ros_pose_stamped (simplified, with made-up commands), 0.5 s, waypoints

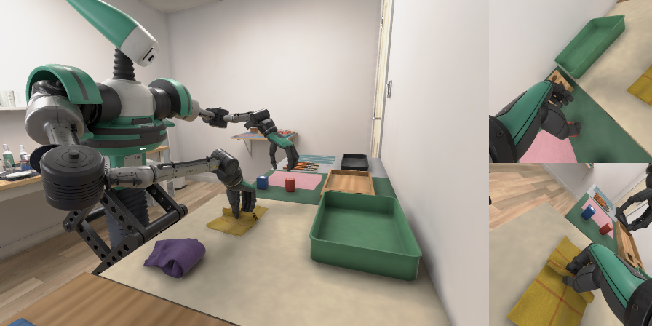R 414 47 16, 0 1 -100, -2 100 1, 1, tips 15 35 125, 21 51 126, 4 51 126, -13 47 122, -28 49 109. L 500 279 119, 4 -2 -100, -96 27 -4, 47, tips 15 -16 124, 21 -78 125, 4 -77 125, -13 -78 121, -28 -80 109. Base. Camera 736 -624 352, -39 89 -22, 92 39 -4
right_pose: {position: {x: 0.4142, y: 0.0472, z: 0.0163}, orientation: {x: -0.012, y: 1.000, z: 0.004, w: 0.002}}
right_gripper: {position: 0.0009}
right_thumb: {thumb_x: 0.0146, thumb_y: 0.0348, thumb_z: 0.1253}
right_index: {index_x: 0.0213, index_y: 0.0507, index_z: 0.1258}
right_middle: {middle_x: 0.0040, middle_y: 0.0506, middle_z: 0.1261}
right_ring: {ring_x: -0.0128, ring_y: 0.0468, ring_z: 0.1220}
right_little: {little_x: -0.0277, little_y: 0.0486, little_z: 0.1092}
left_pose: {position: {x: 0.4996, y: 0.2790, z: 0.1194}, orientation: {x: -0.605, y: 0.796, z: -0.021, w: 0.007}}
left_gripper: {position: 0.0469}
left_thumb: {thumb_x: 0.0148, thumb_y: -0.0156, thumb_z: 0.1239}
left_index: {index_x: 0.0207, index_y: -0.0777, index_z: 0.1255}
left_middle: {middle_x: 0.0038, middle_y: -0.0774, middle_z: 0.1253}
left_ring: {ring_x: -0.0125, ring_y: -0.0779, ring_z: 0.1213}
left_little: {little_x: -0.0279, little_y: -0.0797, little_z: 0.1091}
base: {forward: 0.0000, left: 0.0000, turn_left: 0.000}

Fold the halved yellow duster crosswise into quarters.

right_pose: {position: {x: 0.4137, y: 0.0491, z: 0.0190}, orientation: {x: -0.012, y: 1.000, z: 0.005, w: 0.003}}
right_gripper: {position: 0.0000}
right_thumb: {thumb_x: 0.0188, thumb_y: 0.0717, thumb_z: 0.1088}
right_index: {index_x: 0.0190, index_y: 0.0333, index_z: 0.1177}
right_middle: {middle_x: 0.0048, middle_y: 0.0400, middle_z: 0.1203}
right_ring: {ring_x: -0.0128, ring_y: 0.0466, ring_z: 0.1219}
right_little: {little_x: -0.0277, little_y: 0.0494, little_z: 0.1092}
left_pose: {position: {x: 0.5000, y: 0.2791, z: 0.1191}, orientation: {x: -0.605, y: 0.796, z: -0.020, w: 0.007}}
left_gripper: {position: 0.0468}
left_thumb: {thumb_x: 0.0149, thumb_y: -0.0154, thumb_z: 0.1239}
left_index: {index_x: 0.0206, index_y: -0.0778, index_z: 0.1255}
left_middle: {middle_x: 0.0038, middle_y: -0.0775, middle_z: 0.1253}
left_ring: {ring_x: -0.0125, ring_y: -0.0780, ring_z: 0.1213}
left_little: {little_x: -0.0278, little_y: -0.0799, little_z: 0.1090}
base: {forward: 0.0001, left: 0.0001, turn_left: 0.000}
